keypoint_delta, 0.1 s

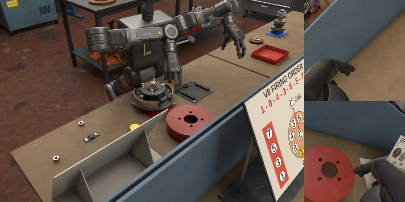R 89 631 1012, 0 100 -1, 14 -1 -99, 96, tips 15 -12 123, 24 104 125, 7 106 125, -10 41 66, -21 39 59. L 393 596 1256, 0 100 0, -57 0 82, 96, tips 15 12 123, 24 -106 124, 6 -106 126, -10 -40 66, -22 -39 60. Base. Camera 1639, -1 58 81, 100 3 0

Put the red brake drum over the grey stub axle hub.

R499502496497500491508501512t500508501i500496500m500495500r500500500l500500499 L496503492506501497489501502t500492502i500504501m500505500r500499500l500500500 B500500500
